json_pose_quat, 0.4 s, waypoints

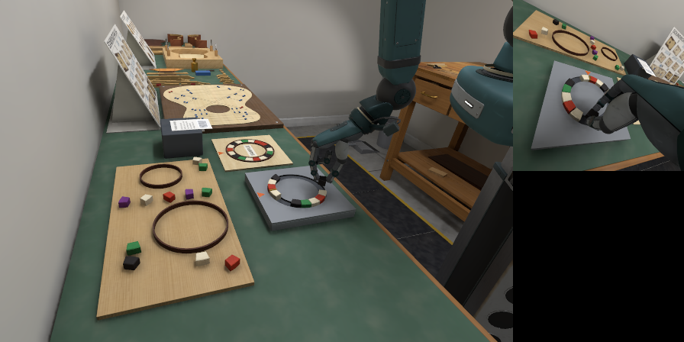R 392 129 61, -1 17 -99, 100 8 0, 5, tips 15 32 124, 16 61 125, 7 44 64. Base. Camera 376 767 429, 23 -83 -51, -95 -31 6
{"arm": {"position": [0.392, 0.129, 0.061], "rotation": [0.062, -0.674, -0.734, -0.057], "gripper": 0.005, "thumb": [0.015, 0.032, 0.124], "index": [0.016, 0.061, 0.125], "middle": [0.007, 0.044, 0.064]}, "base": [0.000, 0.000, 0.000]}

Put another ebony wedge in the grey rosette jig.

{"arm": {"position": [0.390, 0.129, 0.059], "rotation": [0.064, -0.674, -0.734, -0.056], "gripper": 0.000, "thumb": [0.016, 0.039, 0.122], "index": [0.016, 0.056, 0.124]}}
